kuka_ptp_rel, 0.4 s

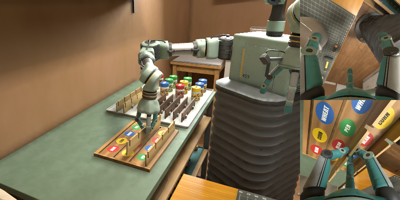R joints 88 39 -99 103 -127 96 93, 509 -194 74, 7 -3 -100, -55 83 -7, 0, tips 0 -11 145, 3 4 145, -7 4 144. L joints 109 57 -68 133 -109 141 -61, 303 256 327, 0 0 -100, 0 -100 0, 142, tips 0 82 147, 71 -41 147, -71 -41 147. Torso joints 350. Base. Camera 1001 618 594, -49 -79 -37, -85 53 0

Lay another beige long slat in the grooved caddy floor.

R: PTP_REL {A1 -1.17, A2 -0.04, A3 0.06, A4 -0.02, A5 -0.21, A6 -1.11, A7 -0.18}
R: GRIP(35.9)
